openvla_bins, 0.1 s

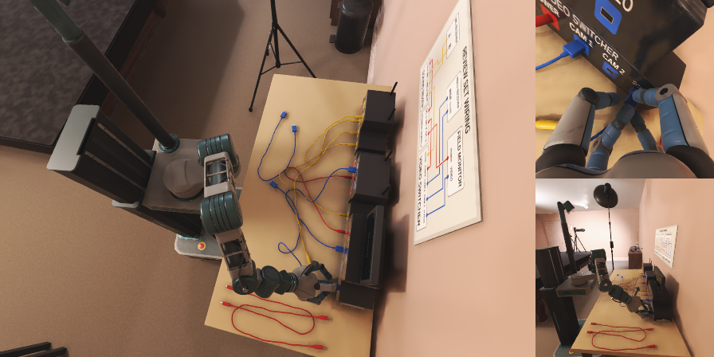R 208 370 949, 81 23 54, -14 97 -21, 26, tips 0 -22 158, 31 0 157, 0 22 157, 7 0 142. Base. Camera 1064, -10 -37 -92

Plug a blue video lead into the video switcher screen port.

125 126 127 128 128 128 39 128 128 128 128 128 128 128 128 128 128 128 128 128 128 128
